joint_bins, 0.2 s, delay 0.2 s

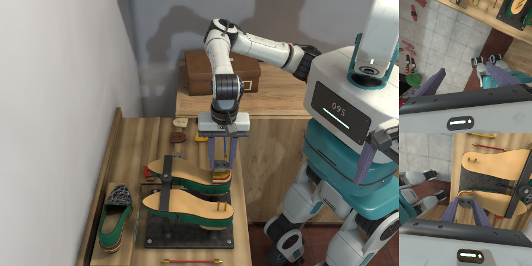R joints 114 24 -97 89 -68 93 4, 465 -88 1053, 0 0 -100, 87 -50 0, 42. L joints -5 133 39 102 -40 104 -144, 322 301 1220, 0 0 -100, 0 -100 0, 128. Torso joints 346. Camera 908 566 1857, -37 -65 -66, -87 49 0

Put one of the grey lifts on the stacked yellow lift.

126 128 127 130 126 126 129 66 128 128 128 128 128 128 128 255 128
